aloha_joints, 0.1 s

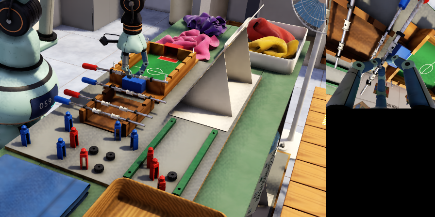R joints -18 8 129 -5 35 -69, 320 109 123, -1 0 -100, 0 100 0, 17, tips 0 -8 146, 17 12 148, -16 13 148. Torso joints 230. Base. Camera 885 -963 726, -32 79 -52, 91 41 6
[-0.309, 0.139, 2.243, -0.080, 0.608, -1.199, 0.12, 0.000, -0.008, 0.146, 0.017, 0.012, 0.148, -0.016, 0.013, 0.148, 0.230, 0.000, 0.000, 0.000]

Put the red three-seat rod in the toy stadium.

[-0.448, 0.175, 2.183, -0.066, 0.644, -1.074, 0.02, 0.000, 0.006, 0.139, 0.007, 0.004, 0.143, -0.007, 0.004, 0.143, 0.230, 0.000, 0.000, 0.000]
